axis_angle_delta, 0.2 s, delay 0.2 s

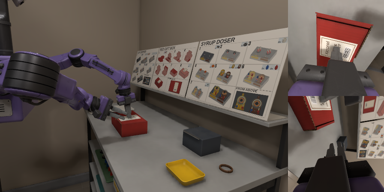R 513 -177 995, 91 2 -42, 42 1 91, 13. L 590 -28 943, 18 0 -98, -98 -2 -18, 0. Base. Camera 313 -921 1225, 37 91 -18, 93 -38 2

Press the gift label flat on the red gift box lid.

right position: 0.0 0.0 0.0
left position: -3.3 -0.1 1.2; rotation: 0.95 0.02 -0.30 0.1
base: 0.0 0.0 0.0
